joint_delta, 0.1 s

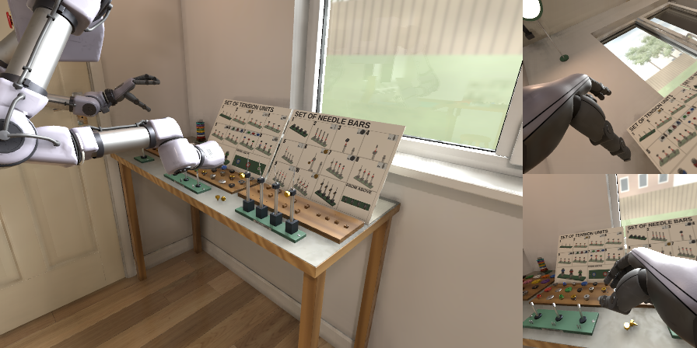R joints -39 22 129 74 -28 -13, 310 -167 140, 23 75 -62, 94 -1 33, 23, tips 15 28 125, 22 66 125, 5 66 125, -11 40 66, -27 37 59. L joints -58 14 135 0 28 -1, 288 256 298, 92 -14 -37, -34 20 -92, 96, tips 15 12 123, 26 -105 124, 5 -106 125, -16 -106 122, -40 -102 103. Torso joints 621. Base. Camera -62 -995 434, 54 76 -35, 82 -57 1

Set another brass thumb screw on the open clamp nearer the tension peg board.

R548449491378359410499t500500500i500500500r500500499l500500499 L501501500500500501500t500500500i500500500m500500500 B500500500
